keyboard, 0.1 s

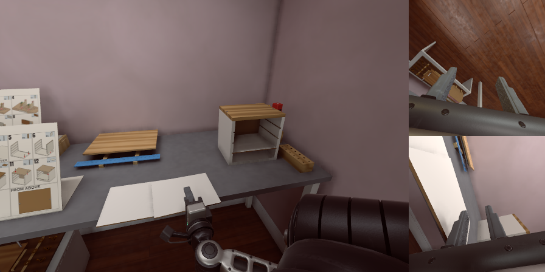R -55 418 430, -31 1 95, 2 -100 2, 30. L -735 286 -193, -13 99 11, -61 1 -79, 70. Base. Head -52 25. Camera 1243, 0 43 90, 100 0 0

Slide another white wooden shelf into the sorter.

R> d7 f14 s13
